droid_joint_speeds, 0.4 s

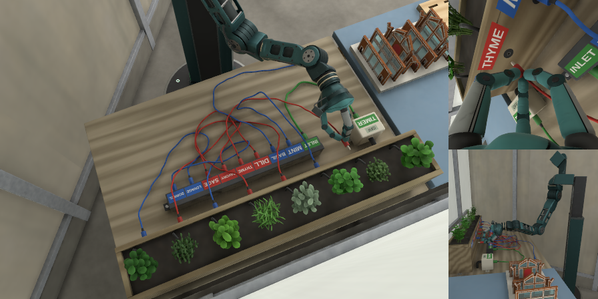R joints -58 30 84 127 41 48, 518 484 134, 66 33 -68, -61 -29 -74, 6, tips 0 -14 153, 8 5 152, -9 5 152. Torso joints 586. Base. Camera 938 197 1057, -36 -6 -93, -6 100 -4

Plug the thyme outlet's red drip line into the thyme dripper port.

[0.02, 0.09, -0.16, -0.02, 0.01, 0.02, 1.00, 0.000, 0.000, 0.000, 0.000, 0.000, 0.000, 0.000, 0.000, 0.000, 0.000, 0.000, 0.000, 0.000]
